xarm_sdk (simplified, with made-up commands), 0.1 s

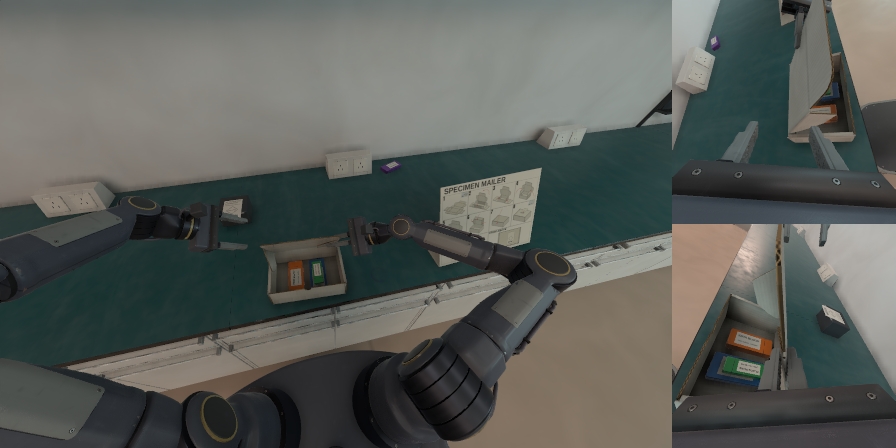R 470 -84 175, 27 87 -42, 84 0 54, 7. L 485 162 259, 25 -68 -68, -91 7 -40, 64. Base. Camera 49 -16 740, 65 -13 -75, -20 -98 0
right.set_servo_cartesian([469.8, -84.4, 175.0, 127.4, -46.7, 133.7])
right.set_gripper_position(56)
left.set_servo_cartesian([484.8, 162.0, 259.2, -149.7, -37.5, -113.7])
left.set_gripper_position(493)
base.move(0.0, 0.0, 0.0)

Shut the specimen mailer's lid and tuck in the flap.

right.set_servo_cartesian([470.7, -85.5, 173.3, 127.7, -46.7, 133.4])
right.set_gripper_position(49)
left.set_servo_cartesian([495.6, 145.2, 276.9, -158.3, -31.0, -106.4])
base.move(0.1, 0.1, 0.0)
